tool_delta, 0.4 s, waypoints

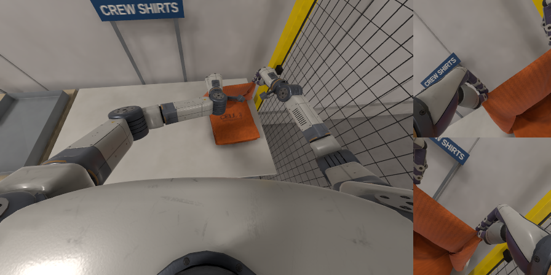R 259 518 606, -21 80 57, -28 -60 75, 0, tips 13 40 124, 22 49 125, 5 51 126, -13 47 122, -28 49 109. L 48 519 568, -3 80 60, 4 60 -80, 0, tips 15 -39 124, 22 -51 126, 8 -51 126, -13 -47 121, -28 -49 110. Base. Head 0 63. Camera 1625, 0 89 45, 100 0 0

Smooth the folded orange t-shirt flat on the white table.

R505469499t506536481i497480491m500489494r500500500l500501500 L503531498499500500500t504467484i497522489m497512493r500500500l500500500 B500500500 E500499
